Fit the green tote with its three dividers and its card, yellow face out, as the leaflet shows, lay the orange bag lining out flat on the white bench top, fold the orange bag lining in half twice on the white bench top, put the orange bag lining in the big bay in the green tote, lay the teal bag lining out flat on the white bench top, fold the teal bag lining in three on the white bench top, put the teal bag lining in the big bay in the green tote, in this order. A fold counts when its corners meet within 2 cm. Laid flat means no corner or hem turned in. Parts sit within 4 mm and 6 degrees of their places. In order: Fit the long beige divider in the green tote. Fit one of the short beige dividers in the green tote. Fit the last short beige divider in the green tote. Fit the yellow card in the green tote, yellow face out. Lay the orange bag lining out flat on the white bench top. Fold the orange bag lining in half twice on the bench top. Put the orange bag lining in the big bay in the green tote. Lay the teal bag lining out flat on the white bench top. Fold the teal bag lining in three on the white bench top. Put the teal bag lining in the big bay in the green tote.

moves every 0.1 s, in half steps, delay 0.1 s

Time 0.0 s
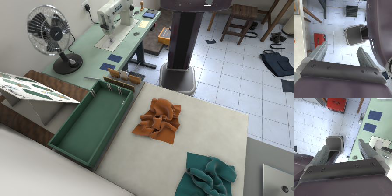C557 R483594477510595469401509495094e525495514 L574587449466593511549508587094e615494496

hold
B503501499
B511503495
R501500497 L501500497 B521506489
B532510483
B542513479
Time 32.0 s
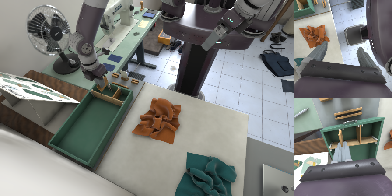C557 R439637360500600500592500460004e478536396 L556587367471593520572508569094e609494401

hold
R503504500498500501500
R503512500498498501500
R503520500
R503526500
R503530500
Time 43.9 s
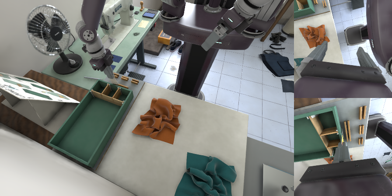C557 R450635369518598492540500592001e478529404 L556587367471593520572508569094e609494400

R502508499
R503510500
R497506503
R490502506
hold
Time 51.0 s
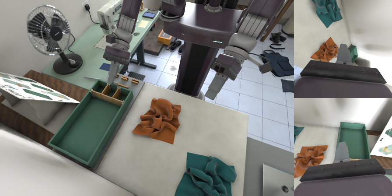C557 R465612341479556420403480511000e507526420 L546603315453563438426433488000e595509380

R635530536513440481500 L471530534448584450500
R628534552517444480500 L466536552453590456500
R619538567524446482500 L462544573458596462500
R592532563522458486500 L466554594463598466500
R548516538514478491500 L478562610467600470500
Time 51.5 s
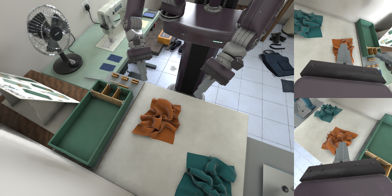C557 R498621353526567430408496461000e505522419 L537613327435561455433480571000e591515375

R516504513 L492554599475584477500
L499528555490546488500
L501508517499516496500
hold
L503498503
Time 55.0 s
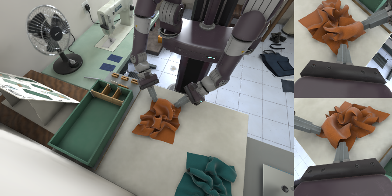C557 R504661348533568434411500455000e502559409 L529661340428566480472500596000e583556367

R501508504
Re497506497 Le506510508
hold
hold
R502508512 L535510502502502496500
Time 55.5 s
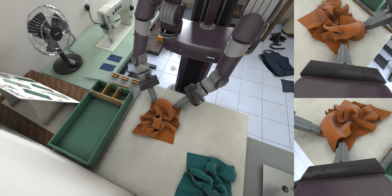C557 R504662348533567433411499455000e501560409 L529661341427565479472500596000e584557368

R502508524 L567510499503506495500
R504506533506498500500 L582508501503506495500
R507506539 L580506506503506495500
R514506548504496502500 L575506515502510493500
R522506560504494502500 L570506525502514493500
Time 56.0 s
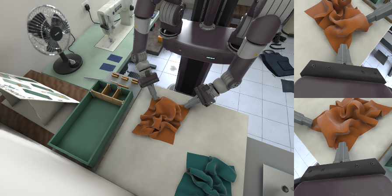C557 R505662355533568434411499454000e502558413 L545661341427566483477500597000e596555365

R530506569507494502500e502494512 L566506536502516493500e548496517
R530506569507496502500 L560506541502514493500e542496522
R521506547506496500500 L539506527502510493500
R511506519 L516506513
hold
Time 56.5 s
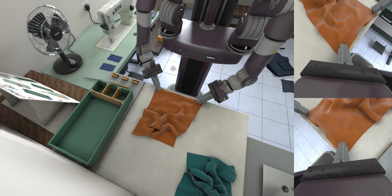C557 R510662369535569437413499451000e502555417 L559661347428569491488501599000e605554368

hold
R499480496503502500500e520484514 L497482497
R490454482503506500500 L490458485500498500500
R472442448503516500500e516454494 L470444455498496501500e500474513
R456448417503526500500 L448450429500494503500
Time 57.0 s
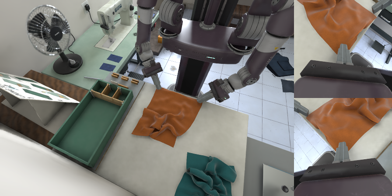C557 R509656366533570437411500454000e505549419 L557656345429569490487500599000e604549370

R445466397503532500500 L435466413500492503500
R442482394503534500500 L435482411498490504500
R441490393503534500500 L436490408497490505500
R440492394504536502500 L436492408498490507500
R441490396503536503500 L436492408498490507500
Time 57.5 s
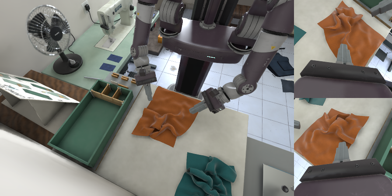C557 R494650339514573433402501480000e505549407 L540649322427567485480500598000e596552362

R442486397501536502500 L437488409497490505500
R442482400501534502500 L438484411498490504500
R446482407501532502500 L443480420498492504500
R467486442500522503500 L465486449497494503500
hold
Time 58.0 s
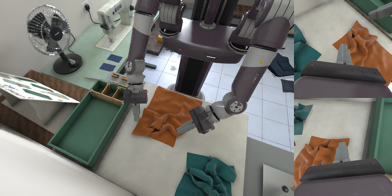C557 R479647313495575434400501509000e504552393 L524646300426564480473499596000e588558353

R498494501
hold
hold
R500500500
hold
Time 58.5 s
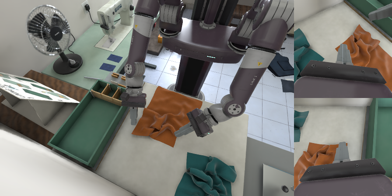C557 R478646312492575434401500512000e504553394 L524646299426564479472500596000e588558354

R503512497500498500500 L494512500
R504536486500496500500 L484536493
R505556478500494500500 L476554487
R502562475500494500500 L476560484501500502500
R503554482500494500500 L481552487
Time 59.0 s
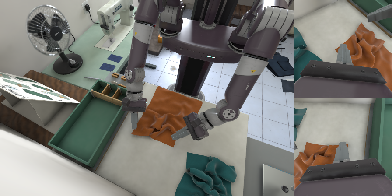C557 R479655309495575434400500508000e502562388 L520654297426564479473500596000e584568349

R503540495 L492540496
R503524503 L500524503
R501510504 L503510503
hold
hold
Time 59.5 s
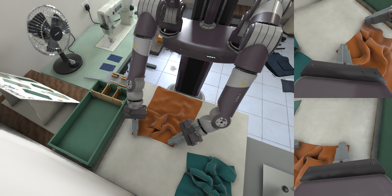C557 R479662307496574433400500506000e502567387 L518661295425563479473500596000e583573348

R492506491503500500500 L516510479502500493500
R484506477 L528508456502500490500
R479506468504500499500 L528508440504498489500
R479506466 L520508436504498486500
R479506463503502500500 L508508435504498483500
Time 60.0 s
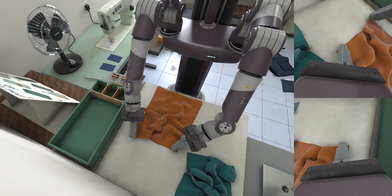C557 R476662302496576435400500506000e498568381 L522661286428567480473499596000e585575342

R481506461503502500500 L498508436504500483500
R482506457503500500500 L493508436503500485500
R484506459503500500500 L493508438503498485500
R489506475503500500500 L496508461
L500506484
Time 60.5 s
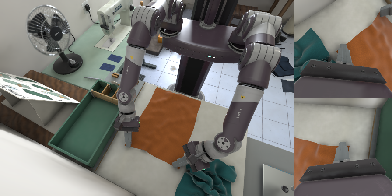C557 R471662292496577436400500506000e496571375 L521661271438576483473499596000e582584335

hold
R500506500
hold
hold
R503484503 L504486505
R507460512502494499500 L506466513500504500500
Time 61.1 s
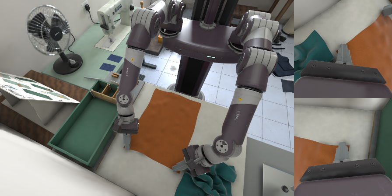C557 R471662291496577437400500506000e496571375 L521661270438577482472500596000e583584336

R522442536501468502500 L515446540501518504500
R540440566503442503500 L526442572501532507500
R552454584505426503500 L532452591501540510500
R555474590507422502518 L533470595502544512518
R555494590507420502500 L534490597503544513500
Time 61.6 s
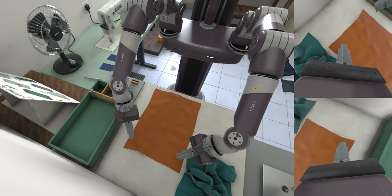C557 R479650304520579442406498465000e493557383 L526650285432573497495499600000e588568340

R554504593507418502540 L536502595503544513540
R554512596510416502533 L537508600503546513533
R549512592508422501500 L536510593502544512500
R530508561506450500500 L523508562502530509500
R513502525 L511502525
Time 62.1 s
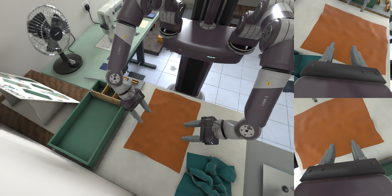C557 R492651327549582471450499413051e491556386 L535651308428565523531501595051e593565341

hold
hold
hold
hold
hold
L503496503
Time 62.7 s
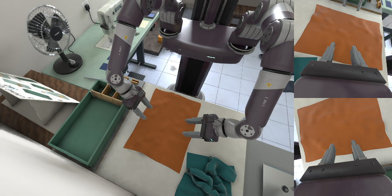C557 R493652328550583474453500412051e492556385 L535651309428564526534500594051e593565341

hold
hold
hold
R504528505502500506500 L507526499
R505554506505500509500 L515550496500500497500
R505556503504500507500 L513554497
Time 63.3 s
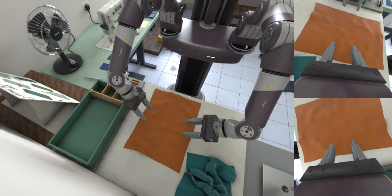C557 R494657329547585475453500412051e492559384 L537656309429565526534500594051e594569339

R504540502 L506540500
R501522504 L503520503
hold
hold
R501506502
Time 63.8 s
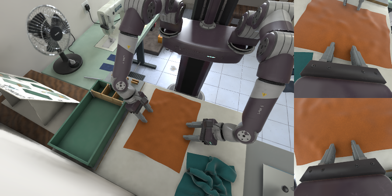C557 R494662329546585475453500412051e491562382 L537661308428565526534500594051e594573338

R501506502500498500490 L500506503500500500490
hold
R500506500502500499490 L500506503502500499490
R501506502 L500506503502498499490
R501506502501500502490 L500506500500498497490
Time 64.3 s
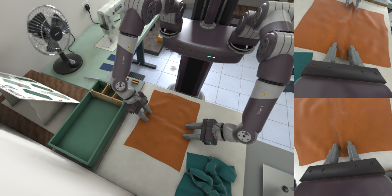C557 R494662329547585476454500411031e491562382 L537661308428564526534500594031e594573338

R501506502500500500500 L500506503500500497490
R501506502500500500490 L500506503500500500490
L501506504500500500490
R503506503501500502494 L500506503500500497490
R503504503500500500494 L500506503500500497494
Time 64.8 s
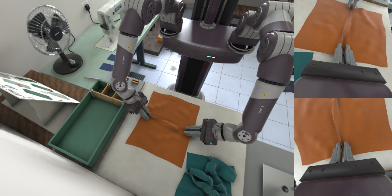C557 R494662329546585476453500411003e491562382 L537661308428564526534500594010e594573338

L500504503502500499495
R501502502
L501502502
hold
hold
L501502504
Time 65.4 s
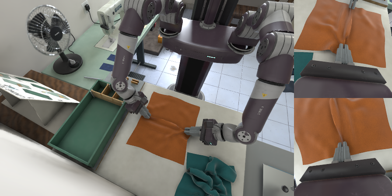C557 R494662329546585475453500411003e491562382 L537661308428564526534500594003e594573338

R500488500 L501488502
R496464501 L505464496499500498500
R491434495500500500495 L504436489
R487416488501500502500 L497416481499500498500
R485404476 L490406472
R483396467 L486398465
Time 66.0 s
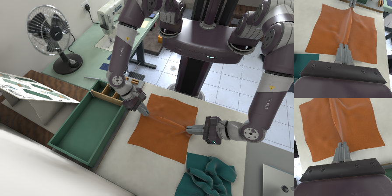C557 R492648326546585476453500412002e493554386 L537647305428565525534500594003e595563341

R482392466 L485392463
R485392473 L487392469
R493406488499500498500 L494406484
R501432504 L503432503
R510472528498500494500 L515474527500500500500
